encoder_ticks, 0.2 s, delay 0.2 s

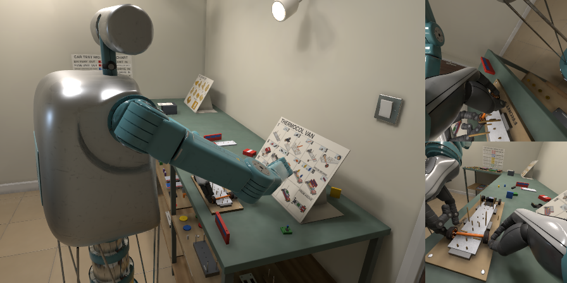R joints 62 22 -71 56 111 -68 -41, 468 -69 25, -51 20 -84, 37 93 0, 0, tips 16 39 122, 17 55 123, 6 44 71. L joints 64 27 -92 110 57 -44 -25, 361 -32 32, 29 -8 -95, 25 97 0, 6, tips 15 -35 125, 14 -69 128, 7 -44 75. Torso joints 360. Base. Camera -147 -810 600, 52 78 -35, 84 -54 4
2749,2300,1238,2682,3314,1272,1581,0,16,39,122,17,55,123,6,44,71,2777,2358,1002,3296,2692,1545,1764,6,15,-35,125,14,-69,128,7,-44,75,360,0,0,2048

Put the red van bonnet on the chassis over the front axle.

2751,2295,1241,2668,3315,1267,1574,7,15,31,125,15,63,126,6,44,73,2773,2360,1002,3303,2681,1543,1772,2,15,-35,125,15,-60,126,7,-44,75,360,0,0,2048
